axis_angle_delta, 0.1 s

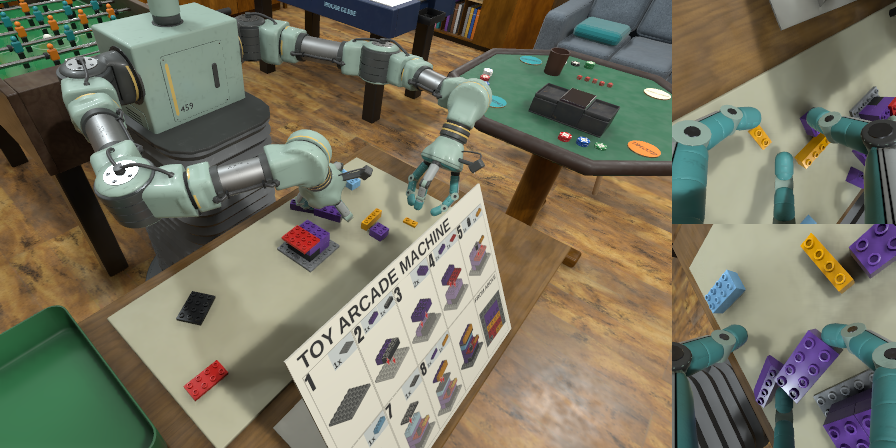R 522 27 72, -18 54 -82, 27 -78 -57, 72, tips 0 -43 146, 39 22 147, -39 23 146. L 680 147 81, 7 -60 -80, 10 -79 60, 46, tips 0 31 146, 27 -16 147, -27 -15 146. Base. Camera 957 -500 656, -45 56 -69, 75 66 5

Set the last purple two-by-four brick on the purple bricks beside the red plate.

right position: 0.9 -3.4 3.5; rotation: 0.04 -0.01 -1.00 10.0; gripper: 6.9; thumb: 0.0 0.0 0.0; index: -0.3 0.0 0.0; middle: 0.3 -0.1 0.0
left position: 0.0 0.0 0.0; gripper: 4.6; thumb: 0.0 0.0 0.0; index: 0.0 0.0 0.0; middle: 0.0 0.0 0.0
base: 0.0 0.0 0.0
